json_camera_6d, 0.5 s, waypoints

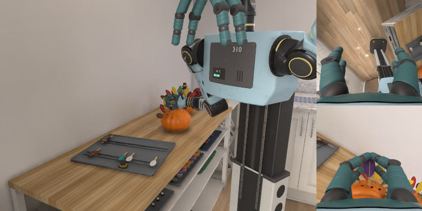R 57 -28 1545, -90 -5 43, 32 -74 58, 0, tips 19 -3 130, 19 7 130, -19 20 131, -19 -18 130. L 86 -123 440, 1 97 25, -53 -21 82, 112, tips 19 66 131, 19 -66 131, -19 -66 131, -19 66 131. Base. Camera 587, -1 -97 -25
{"right": {"position": [0.057, -0.028, 1.545], "rotation": [-0.288, -0.666, -0.688, 0.324, -0.744, 0.585], "gripper": 0.000, "thumb": [0.019, -0.003, 0.130], "index": [0.019, 0.007, 0.130], "middle": [-0.019, 0.020, 0.131], "ring": [-0.019, -0.018, 0.130]}, "left": {"position": [0.086, -0.123, 0.440], "rotation": [-0.850, 0.142, -0.507, -0.527, -0.209, 0.824], "gripper": 0.112, "thumb": [0.019, 0.066, 0.131], "index": [0.019, -0.066, 0.131], "middle": [-0.019, -0.066, 0.131], "ring": [-0.019, 0.066, 0.131]}, "base": [0.000, 0.000, 0.000]}

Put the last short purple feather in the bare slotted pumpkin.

{"right": {"position": [0.056, -0.025, 1.562], "rotation": [-0.292, -0.669, -0.684, 0.396, -0.735, 0.550], "gripper": 0.000, "thumb": [0.018, 0.010, 0.123], "index": [0.019, -0.014, 0.119], "middle": [-0.019, -0.003, 0.121], "ring": [-0.019, 0.003, 0.121]}, "left": {"position": [0.085, -0.123, 0.441], "rotation": [-0.850, 0.143, -0.507, -0.527, -0.207, 0.824], "gripper": 0.112, "thumb": [0.019, 0.066, 0.131], "index": [0.019, -0.066, 0.131], "middle": [-0.019, -0.066, 0.131], "ring": [-0.019, 0.066, 0.131]}, "base": [0.000, 0.000, 0.000]}
